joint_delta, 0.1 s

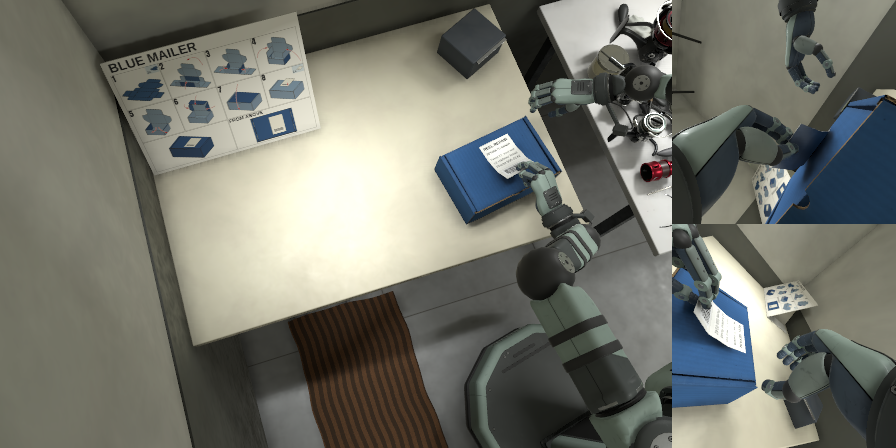R joints 106 22 27 65 -22 -19 -59, 672 -114 155, 20 26 -94, 59 74 33, 35, tips 13 16 104, 18 63 105, 3 64 105, -11 64 102. L joints 89 -1 47 91 31 94 -24, 585 -10 124, 82 7 -56, -57 11 -82, 0, tips 13 -35 104, 19 -44 105, 6 -43 105, -8 -36 47. Torso joints 759. Base. Camera 373 571 1291, 25 -13 -96, -49 -87 -1

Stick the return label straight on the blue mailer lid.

R501500500501500500500501t500499500i500500500m500500501r500500500 L483490485488494508508500t501489496i499505497m499507496r500500500 B500500500
